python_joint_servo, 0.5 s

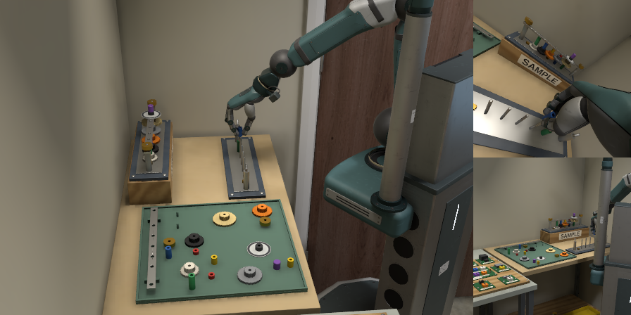R joints -36 -5 132 16 0, 393 264 905, 0 0 -100, 81 59 0, 5, tips 16 36 124, 24 56 125, 6 57 125. Torso joints 470. Base. Camera -689 1231 1641, 65 -57 -49, -66 -75 0
arm.servo_j([-0.635, -0.095, 2.308, 0.281, 0.005])
arm.gripper.move(0.005)
arm.move_thumb(0.016, 0.036, 0.124)
arm.move_index(0.024, 0.056, 0.125)
arm.move_middle(0.006, 0.057, 0.125)
torso.move(0.470)
base.move(0.000, 0.000, 0.000)

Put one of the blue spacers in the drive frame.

arm.servo_j([-0.627, -0.087, 2.315, 0.264, 0.001])
arm.gripper.move(0.000)
arm.move_thumb(0.015, 0.041, 0.122)
arm.move_index(0.023, 0.053, 0.125)
arm.move_middle(0.006, 0.054, 0.124)
